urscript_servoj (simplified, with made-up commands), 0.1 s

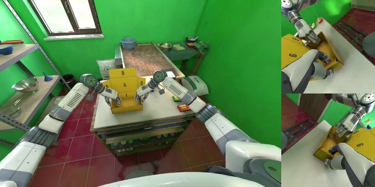R joints 50 29 -47 86 82 -80 -52, 552 -88 54, 3 2 -100, -2 100 2, 4, tips 18 49 123, 23 68 125, 7 68 125, -10 42 52, -22 42 51. L joints 49 29 -43 88 76 -88 -48, 544 118 61, 1 11 -99, -1 99 11, 26, tips 16 -33 126, 24 -73 125, 2 -75 127, -10 -40 66, -22 -39 60. Torso joints 719. Base. Head -9 46. Camera 124 -13 573, 69 -10 -71, -15 -99 0
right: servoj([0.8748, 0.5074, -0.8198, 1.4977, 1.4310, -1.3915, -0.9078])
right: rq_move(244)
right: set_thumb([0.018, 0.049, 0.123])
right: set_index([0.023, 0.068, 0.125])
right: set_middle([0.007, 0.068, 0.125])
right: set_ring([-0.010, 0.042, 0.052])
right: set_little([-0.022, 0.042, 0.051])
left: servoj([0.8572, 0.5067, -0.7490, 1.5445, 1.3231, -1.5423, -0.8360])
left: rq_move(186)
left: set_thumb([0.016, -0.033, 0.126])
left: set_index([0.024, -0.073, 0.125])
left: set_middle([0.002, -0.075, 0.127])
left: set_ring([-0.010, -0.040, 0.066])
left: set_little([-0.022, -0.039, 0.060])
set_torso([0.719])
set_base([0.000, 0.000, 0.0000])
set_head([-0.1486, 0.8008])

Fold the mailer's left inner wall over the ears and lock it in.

right: servoj([0.8763, 0.4841, -0.8465, 1.4439, 1.4173, -1.4010, -0.9226])
right: rq_move(255)
right: set_thumb([0.018, 0.064, 0.116])
right: set_index([0.023, 0.060, 0.123])
right: set_middle([0.006, 0.059, 0.122])
right: set_ring([-0.010, 0.043, 0.056])
right: set_little([-0.021, 0.041, 0.052])
left: servoj([0.8623, 0.4978, -0.7516, 1.5230, 1.3249, -1.5411, -0.8471])
left: rq_move(232)
left: set_thumb([0.015, -0.051, 0.121])
left: set_index([0.023, -0.068, 0.124])
left: set_middle([0.002, -0.073, 0.127])
left: set_little([-0.021, -0.039, 0.059])
set_torso([0.718])
set_head([-0.1465, 0.8006])
